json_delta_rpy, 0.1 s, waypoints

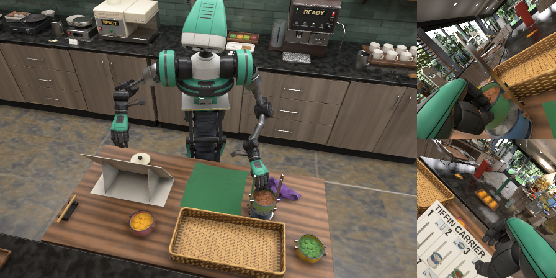R 400 -402 1133, 17 0 -99, 99 -1 17, 36, tips 15 21 125, 21 72 125, 4 73 125, -13 73 121, -27 75 110. L 550 235 931, 43 9 -90, -89 -16 -44, 0, tips 16 -40 123, 20 -55 126, 5 -52 125, -12 -57 121, -27 -51 109. Base. Camera 1457 -78 2103, -74 5 -67, 6 100 1

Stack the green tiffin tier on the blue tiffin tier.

{"right": {"position": {"x": 0.3, "y": 0.1, "z": 0.1}, "rotation": {"roll": -0.1, "pitch": -0.1, "yaw": 0.2}, "thumb": {"thumb_x": -0.1, "thumb_y": 0.1, "thumb_z": 0.0}, "middle": {"middle_x": 0.0, "middle_y": -0.9, "middle_z": -0.1}, "little": {"little_x": 0.0, "little_y": 0.2, "little_z": 0.0}}, "left": {"position": {"x": 0.4, "y": -0.1, "z": -26.5}, "rotation": {"roll": 0.1, "pitch": -0.4, "yaw": -0.1}, "thumb": {"thumb_x": 1.0, "thumb_y": -33.0, "thumb_z": -18.0}, "index": {"index_x": -0.4, "index_y": 23.4, "index_z": -11.3}, "middle": {"middle_x": -0.2, "middle_y": 10.6, "middle_z": -5.6}, "ring": {"ring_x": -0.3, "ring_y": 3.3, "ring_z": -1.3}, "little": {"little_x": 0.0, "little_y": -0.8, "little_z": 0.0}}, "base": {"forward": 0.0, "left": -0.1, "turn_left": -0.1}}
